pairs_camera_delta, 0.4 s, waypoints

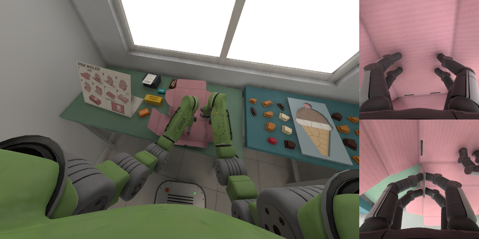R 189 -34 835, 4 21 98, -99 -9 6, 0, tips 19 3 142, 18 16 144, -18 16 144, -18 2 138. L 54 54 846, 0 53 85, 27 -81 51, 72, tips 19 45 147, 18 -44 146, -18 -46 147, -18 44 146. Base. Head 6 58. Camera 1562, 0 -53 -85

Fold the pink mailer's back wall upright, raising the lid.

R: position x=-2 y=+15 z=-7 rotation rx=+11.1 ry=+1.1 rz=-0.3 thumb thumb_x=+0 thumb_y=+20 thumb_z=-15 index index_x=+0 index_y=-18 index_z=-7 middle middle_x=+0 middle_y=-17 middle_z=-8 ring ring_x=+0 ring_y=+10 ring_z=-7 | L: position x=-3 y=+9 z=+12 rotation rx=+0.0 ry=-0.2 rz=+0.3 grip=-15 thumb thumb_x=+0 thumb_y=+0 thumb_z=+0 index index_x=+0 index_y=+6 index_z=+1 middle middle_x=+0 middle_y=+4 middle_z=+0 ring ring_x=+0 ring_y=+9 ring_z=+1 | base forward=+0 left=+0 turn_left=+0.0
